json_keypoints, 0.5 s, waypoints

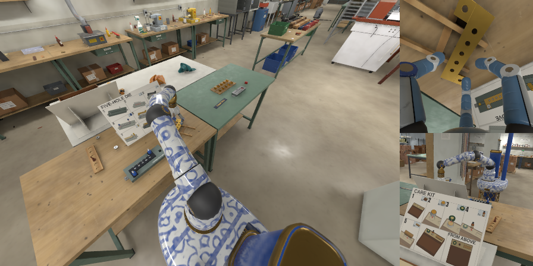R 599 -297 67, 0 0 -100, 91 41 1, 51, tips 0 -48 146, 22 13 146, -23 13 147. Base. Camera -7 94 760, 44 -48 -76, -74 -68 0
{"arm": {"points": [598.7, -297.9, 187.4, 567.1, -311.9, 67.2, 631.5, -282.9, 67.6], "thumb": [0.0, -48.1, 146.5], "index": [22.4, 12.8, 146.3], "middle": [-22.7, 12.8, 146.8]}, "base": [0.0, 0.0, 0.000]}

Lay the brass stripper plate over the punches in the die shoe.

{"arm": {"points": [596.2, -293.3, 145.3, 564.6, -307.6, 25.1, 628.8, -277.9, 25.5], "thumb": [0.0, -48.4, 146.5], "index": [22.5, 12.8, 146.2], "middle": [-22.8, 12.8, 146.7]}, "base": [0.0, 0.1, 0.000]}
